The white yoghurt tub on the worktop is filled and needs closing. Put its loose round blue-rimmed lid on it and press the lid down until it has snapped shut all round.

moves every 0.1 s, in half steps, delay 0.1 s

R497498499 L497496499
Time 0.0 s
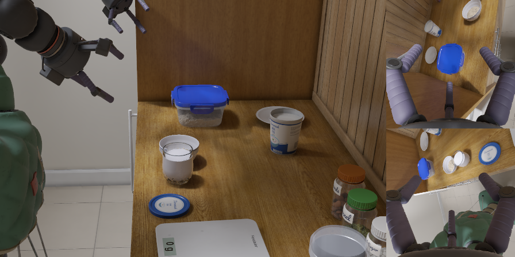C525 R455597530556566550529541413102e340525512 L459602666559553438420524445102e360526661

R501514497500504500500
R506538494501510497500
R514570493502516495500
R522596491501520493500
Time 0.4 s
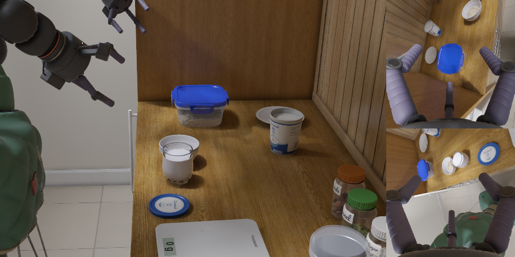C525 R455600529558566548527541413102e341525511 L458602666558553438420524445102e360526661

R527616490501522493500
R530626489501522493500
R533630489499522494500
R536630490500522496500
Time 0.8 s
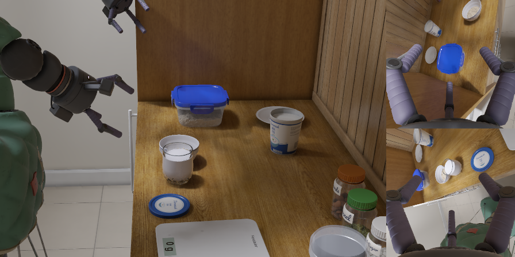C525 R460618528565563543519541411102e350526510 L459602666558553438420524445102e360526661

R539628493500524496500
R543628495499524494500e560600511 L497498499
R548624502499524494500
R555620505499522494500
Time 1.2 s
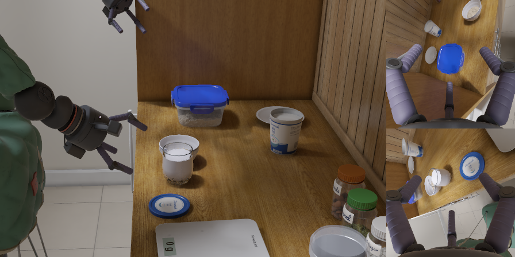C525 R466636527571561536510541409102e362536510 L459602666558553438420524445102e360526661

R554606508501522493500e545612521
R549584508501522493500e535594520
R535556506499518494500e523570517
R520528503500512496500e508538511
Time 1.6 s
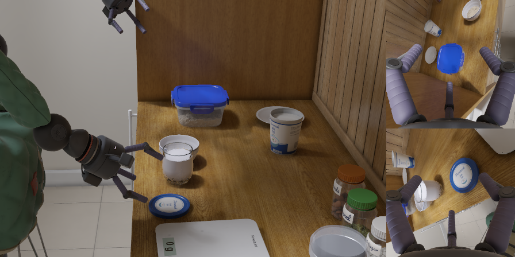C525 R476656529577558526500541409102e370553512 L459602666558553438420524445102e360526661

Re504520507
hold
hold
hold
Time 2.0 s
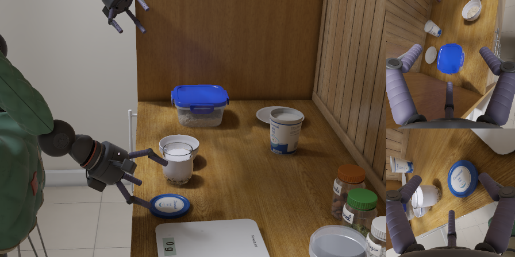C525 R477658529579557523497541409102e371558514 L459602666558553438420524445102e360526661

hold
hold
hold
R496494497
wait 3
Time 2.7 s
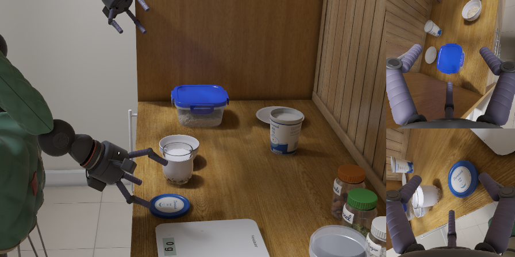C525 R477658529579557523497541409102e371558514 L459602666558553438420524445102e360526661

R499500498
R503510501
R511522503
R519534506500502500500
R527538508
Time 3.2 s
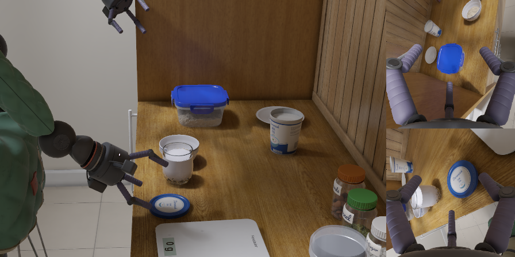C525 R478659529579557523497541409102e372559514 L459602666558553438420524445102e360526661

R528536510
R527528508
R522518507
R518510504499502498500e535508493
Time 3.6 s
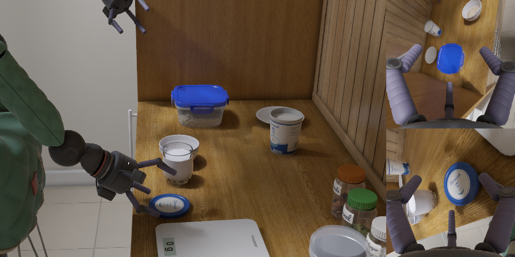C525 R483665531579557523496541409102e381562512 L459602666558553438420524445102e360526661

Re522502495
hold
R502498499
R499498498500500500491
